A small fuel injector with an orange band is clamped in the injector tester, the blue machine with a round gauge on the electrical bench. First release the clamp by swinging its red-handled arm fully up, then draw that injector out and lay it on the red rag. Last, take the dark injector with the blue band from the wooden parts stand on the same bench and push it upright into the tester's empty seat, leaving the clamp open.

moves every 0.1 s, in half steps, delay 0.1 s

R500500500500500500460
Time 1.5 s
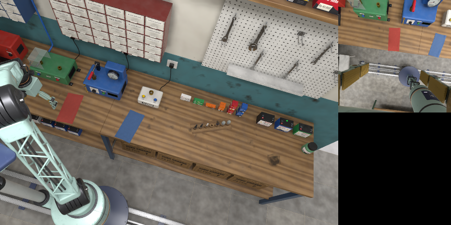C564 R344837418500600500596500473176e388682334

R503502504500504502460
R506506509503512504460
R511514518505524505500
R515518526507534507460
R520522535510542508460
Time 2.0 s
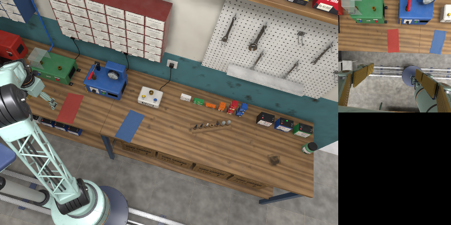C564 R346839420497600502592503461143e389682335

R523526541510550512460
R526530544511554514460
R526530546513556514460
R526528544512556512460
R526528544512554512468
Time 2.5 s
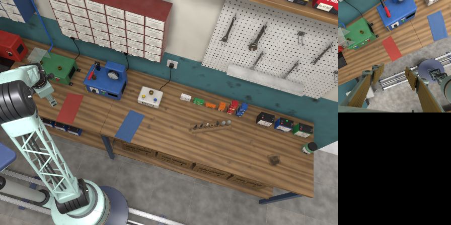C564 R352847432489599513561517423075e392683339

R528528546511554514500
R528530546511554516500
R526530546511556516500
R526530546511556516500
R529530548511554516500
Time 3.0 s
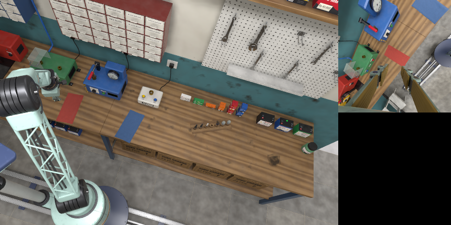C564 R359855445485595527511529405050e394685347

R528530546511554516500
R528532546511554518500
R529532548511554518500
R533532551513554518500
R531534551513556518500
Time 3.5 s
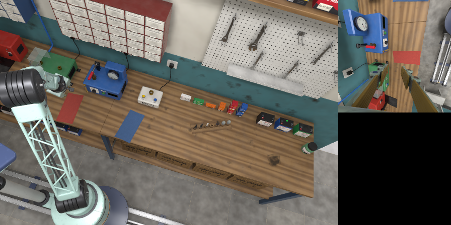C564 R367864458487590541458533415050e395690357

R533536549513556518500
R533538551515554518500
R533536553517554517500
R534536555519556517500
R534538555519556519500
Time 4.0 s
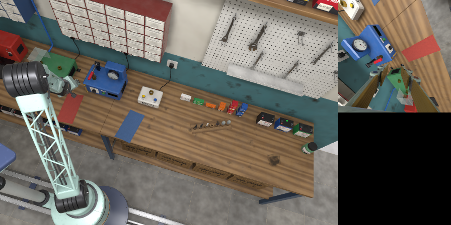C564 R376873472496583556417529452050e392697370

R532538555521554519500
R532536555523552518500
R532536555526550520500
R532536553526548520500
R529534550525542518500
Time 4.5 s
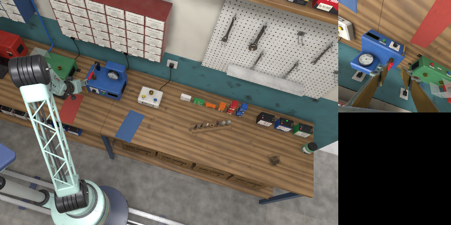C564 R385883487511572568401513502050e387710387

R521526537520532513500
R512514522515520507500
R504506511509512503500
R501504506504506501500
R501502504
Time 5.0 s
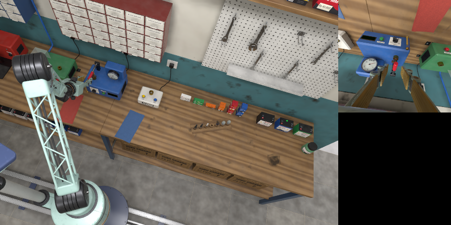C564 R389888495520565573403501525050e382721398

hold
hold
R500502502
R502510512
R504522524500500500484
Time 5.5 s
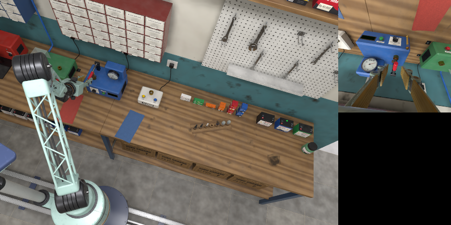C564 R389889496520565574403501525050e382721399

R506536535
R507540541
R507534539
R507526529
R504512513
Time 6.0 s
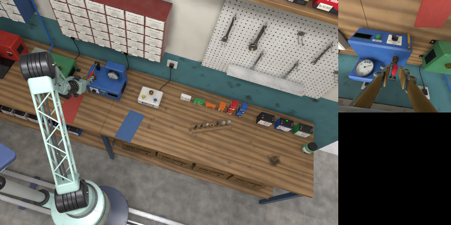C564 R391898505521565573403502526034e382730407

hold
R500498500
R500498500502500500482
hold
hold
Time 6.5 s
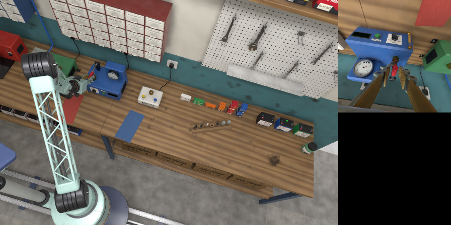C564 R391899506520564574403501526034e383732409

hold
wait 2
R500500500500500500496
R500490500
R500478502
R503454506
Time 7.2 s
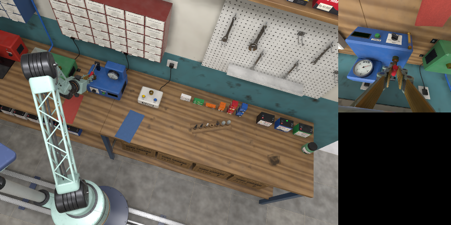C564 R391898506520564574403501525020e383732408

R504438513
R508426523
R509426531
R513430540
R514434548502500500500
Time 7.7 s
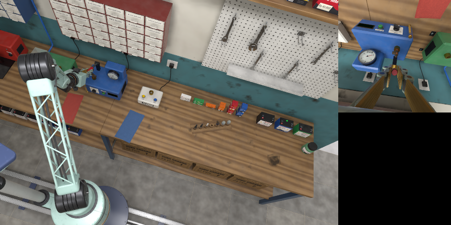C564 R392882511520565573403501525020e387721399

R515440554
R518444560
R519452562
R518462558
R514472544
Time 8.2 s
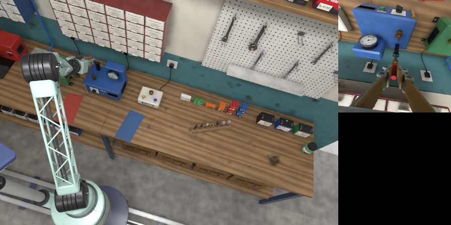C564 R397868526519566572403501525020e393717396

R509480527
R505484515
hold
hold
hold
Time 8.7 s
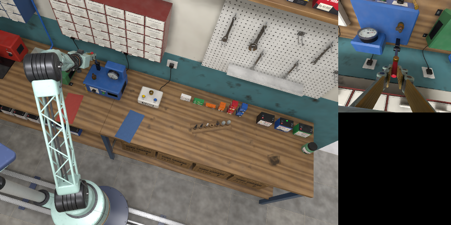C564 R398865532520566573403501526020e394718398

R503494506504500499530
hold
hold
hold
hold
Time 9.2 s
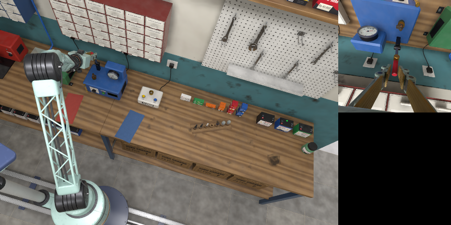C564 R399864533520564574403501525036e394718398

hold
R500500498
R496504487
R491508471
R485516448
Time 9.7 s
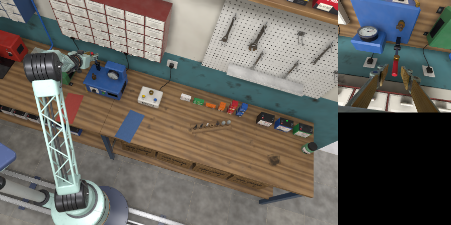C564 R398865532520564574403501525050e394718398

R482530430
R481548424498502500500
R482568430496502501500
R486584444496502501500
R493592459496502501500
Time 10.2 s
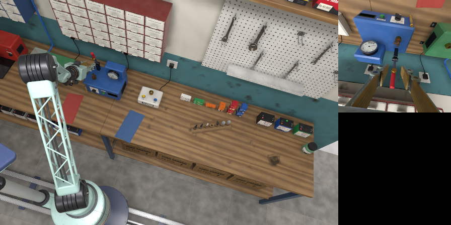C564 R394875515520564574403501526050e389717396

R497596472496502501500
R499588480496502503500
R498564486496502503500
R498536490496502501500
R499516494
